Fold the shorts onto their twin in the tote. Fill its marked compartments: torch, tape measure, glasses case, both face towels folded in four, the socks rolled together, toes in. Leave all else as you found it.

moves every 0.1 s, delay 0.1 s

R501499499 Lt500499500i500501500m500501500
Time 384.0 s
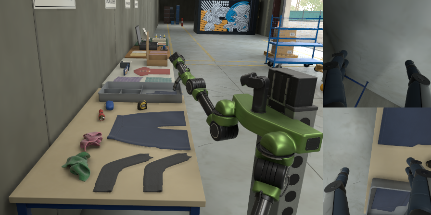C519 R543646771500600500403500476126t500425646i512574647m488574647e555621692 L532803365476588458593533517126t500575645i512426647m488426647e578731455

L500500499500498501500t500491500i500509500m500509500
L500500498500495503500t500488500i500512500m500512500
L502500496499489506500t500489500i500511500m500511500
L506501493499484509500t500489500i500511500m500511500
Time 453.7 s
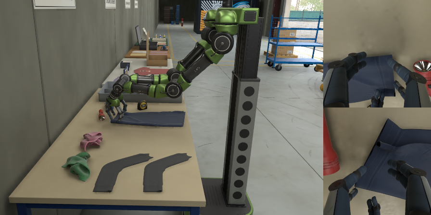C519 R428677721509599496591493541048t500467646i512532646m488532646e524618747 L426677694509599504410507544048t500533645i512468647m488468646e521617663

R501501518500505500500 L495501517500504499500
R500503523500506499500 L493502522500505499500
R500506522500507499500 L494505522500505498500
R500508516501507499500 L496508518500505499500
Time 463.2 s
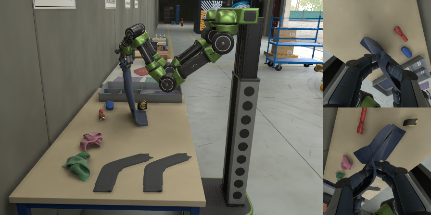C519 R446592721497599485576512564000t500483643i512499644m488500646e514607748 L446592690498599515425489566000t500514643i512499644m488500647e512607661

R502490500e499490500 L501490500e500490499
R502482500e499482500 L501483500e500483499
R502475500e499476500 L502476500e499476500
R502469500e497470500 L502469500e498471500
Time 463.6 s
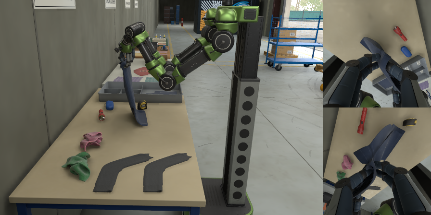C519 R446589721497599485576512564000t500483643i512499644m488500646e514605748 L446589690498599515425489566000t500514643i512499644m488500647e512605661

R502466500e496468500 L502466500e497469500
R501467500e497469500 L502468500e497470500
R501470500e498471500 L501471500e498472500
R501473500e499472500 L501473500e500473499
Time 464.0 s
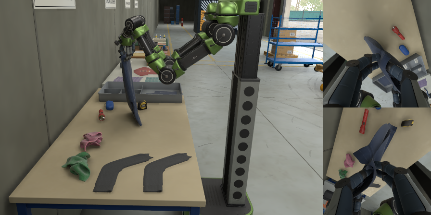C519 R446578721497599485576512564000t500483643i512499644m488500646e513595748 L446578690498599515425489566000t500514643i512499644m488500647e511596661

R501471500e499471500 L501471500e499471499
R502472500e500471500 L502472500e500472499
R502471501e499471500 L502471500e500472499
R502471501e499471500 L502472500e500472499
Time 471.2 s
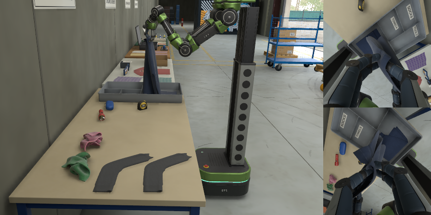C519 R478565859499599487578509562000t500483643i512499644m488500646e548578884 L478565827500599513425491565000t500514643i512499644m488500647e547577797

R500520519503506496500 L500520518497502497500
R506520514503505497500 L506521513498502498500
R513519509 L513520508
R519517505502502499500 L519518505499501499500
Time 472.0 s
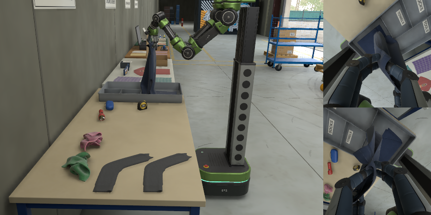C519 R485578866504600491582502557000t500483643i512499644m488499646e555586887 L484578834504600509426497568000t500514643i512499644m488500647e553583801

R528513499500498500500 L527513499500502500500
R528512499500497500500 L528512498
R528512498 L528512498
R528512498500498500500 L528513498500502500500
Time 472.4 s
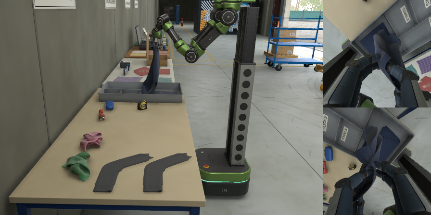C519 R493582865504600491581502559000t500483643i512499644m488499646e561592887 L493582834504600509428497569000t500514643i512499644m488500647e560589800

R528514498500498500500 L528514498
R528515499 L528515498
R528517499 L528517498
R529519499501499499500 L529519498499500499500
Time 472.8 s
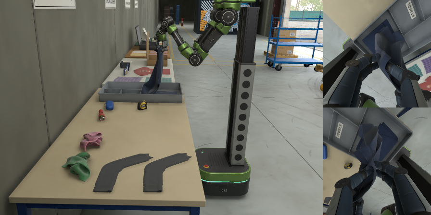C519 R502587864504600491580502560000t500483643i512499644m488499646e569597887 L502587833504600508429497570000t500514643i512499644m488500647e567595799

R529521498 L529521498
R529522498 L529522498
R528523498501500499500 L528523497499501499500
R527524498 L527524497
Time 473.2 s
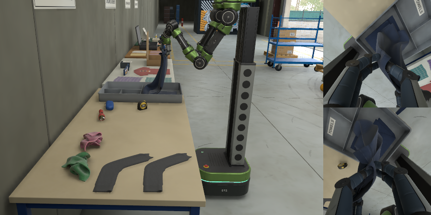C519 R511594864505600492579501561000t500483643i512499644m488499646e578602887 L511594832504600508429498570000t500514643i512499644m488500647e576601797

R527524498501500498500 L526524497499500499500
R526525498 L526525497499500499500
R525525498 L526526497
R525526498 L525526497
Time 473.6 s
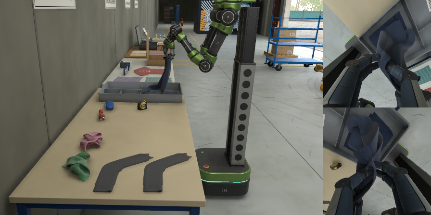C519 R519603862506600493580499561000t500483643i512499644m488499646e589607888 L519603831505600506429499570000t500514643i512499644m488500647e586606794

R524527498501500499500 L524527498500500499500
R523527498 L523527497499500498500
R522528498501500499500 L522528497
R521528497 L521528497
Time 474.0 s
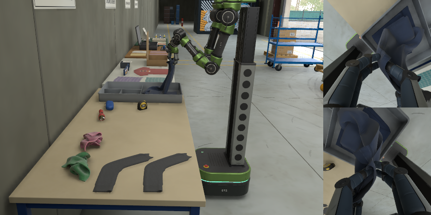C519 R527612861507600494579498561000t500483643i512499644m488499646e601610889 L526612830507600506429501571000t500514643i512499644m488500647e597609791

R518525498 L518525497
R514519498501500499500 L514519498
R509511499 L509511498
hold
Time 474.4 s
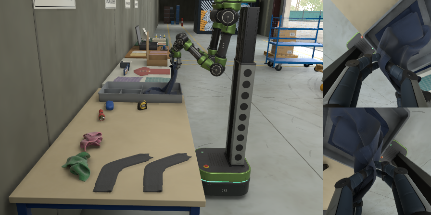C519 R532619860508600494579497561000t500483643i512499644m488499646e611612891 L532619829507600505429502571000t500514643i512499644m488500647e606611788

hold
L501500500
hold
L501499500
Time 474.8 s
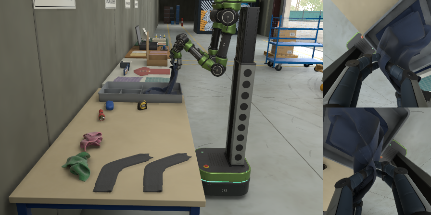C519 R533620860508600495579497561000t500483643i512499644m488499646e612612891 L532620829507600505429502571000t500514643i512499644m488500647e608612787

hold
B494500500
B480500500
B465500500
B458500500
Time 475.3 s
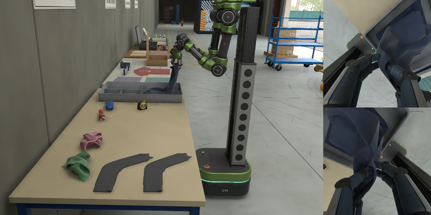C519 R534621860509599495579496561000t500483643i512499644m488499646e615612891 L534621829508600505429502571000t500514643i512499644m488500647e611612787

B462500500
B475500500
hold
hold
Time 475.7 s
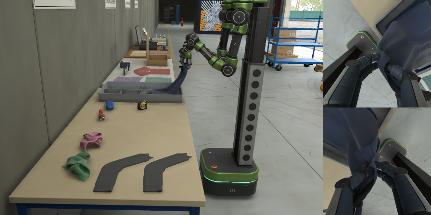C519 R554619860507600495579497561000t500483643i512499644m488499646e630612891 L553619828506600505429501571000t500514643i512499644m488500647e626612787

R487504500
L494501499500500499500
hold
L509496500
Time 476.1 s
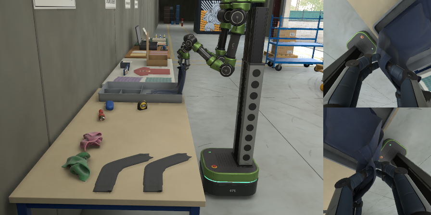C519 R548621860509599495579496561000t500483643i512499644m488499646e629612891 L548621829508600505429502571000t500514643i512499644m488500646e625612787

hold
hold
hold
hold
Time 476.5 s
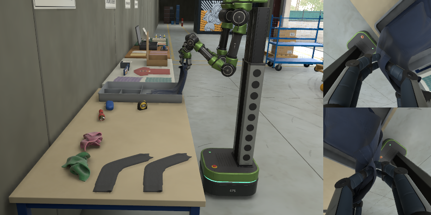C519 R552620860508600495579497561000t500483643i512499644m488499646e630612891 L551620829507600505429502571000t500514643i512499644m488500646e626612787

hold
hold
hold
hold
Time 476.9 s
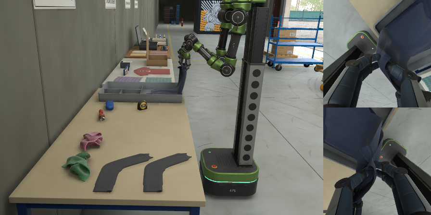C519 R550621860509599495579496561000t500483643i512499644m488499646e630612891 L550621829508600505429502571000t500514643i512499644m488500646e626612787

R501499500
hold
R501499500 L501499500
R504498500 L504499500
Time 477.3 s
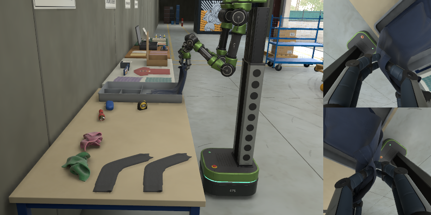C519 R551620860508600495579497561000t500483643i512499644m488499646e630612891 L550620829508600505429502571000t500514643i512499644m488500646e626612787

R508498500 L509498500
R512497501500499501500 L513497500500501500500
R515497501 L515497500
R516497501 L516497500500502500500
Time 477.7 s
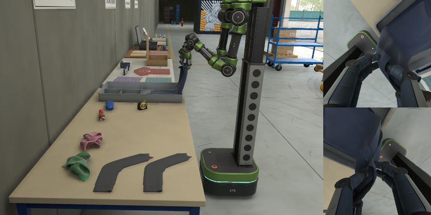C519 R552620860508600495579497561000t500483643i512499644m488499646e632612891 L552620829508600505429502571000t500514643i512499644m488500646e627612786

R515497501499499500500 L514498500
R512497500 L512498500
R508498500 L508498500
R505498500500499500500
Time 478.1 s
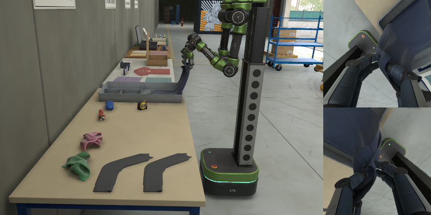C519 R557620860508600494579498562000t500483643i512499644m488499646e636612892 L557620828508600505430502572000t500514643i512499644m488500646e630612785

hold
hold
hold
hold
hold
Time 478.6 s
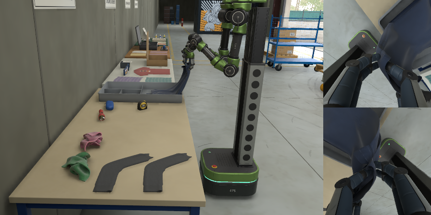C519 R558619860508600494578497562000t500483643i512499644m488499646e636612893 L558619828508600505431502572000t500514643i512499644m488500646e631612785

R503499500 L504499500
R505499500 L506499500
R509499500 L510499500500501501500
R512499501500499500500 L512499500
R515499501 L514499500
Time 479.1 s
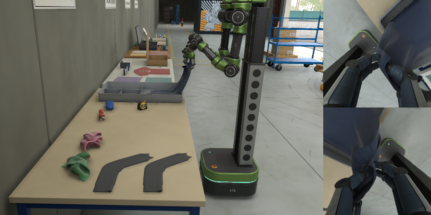C519 R560619860508600494578497563000t500483643i512499644m488499646e637612893 L559619828507600505431502572000t500514643i512499644m488500646e632612784

R515499501 L515500500500501500500
R513499500500499500500 L513500500
R510500500 L510500500
R502501500500500500500 L502501500
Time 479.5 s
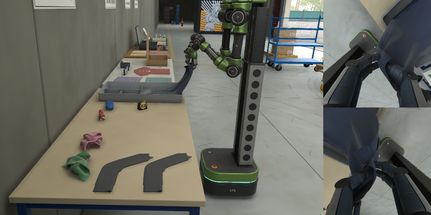C519 R564619860508600495577497563000t500483643i512499644m488499646e641612894 L564619828507600505432501573000t500514643i512499644m488500646e636612783

R494503500500501500500 L494502500500499499500
R485505500500502499500 L484505499499498499500
R478506500500503499500 L478507499499497499500
R474507499501504499500 L474508499499496499500
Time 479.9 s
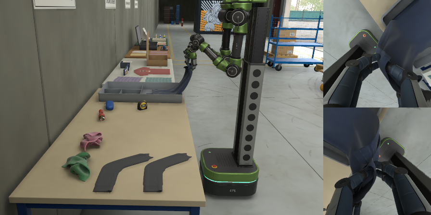C519 R562621860508600494578497563000t500483643i512499644m488499646e641612894 L561621828508600504431502572000t500514643i512499644m488500646e635612783

R473508499501504499500 L474508499500496499500
R477507499501504499500 L477507499
R483505500 L483505499500497500500
R490502500 L490502499
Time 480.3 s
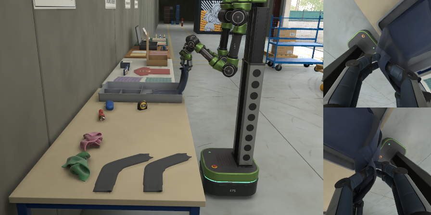C519 R553623860510599495581495559000t500483643i512499644m488499646e634612892 L553624829509599504428504569000t500514643i512499644m488500646e629612786

L496500499
hold
hold
hold
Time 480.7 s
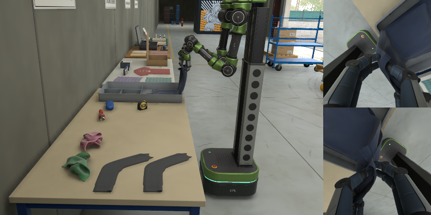C519 R551624860510599495581495559000t500483643i512499644m488499646e632612891 L551624829509600504427504568000t500514643i512499644m488500646e627612786

B504500500
B514500500
B528500499
B538500499
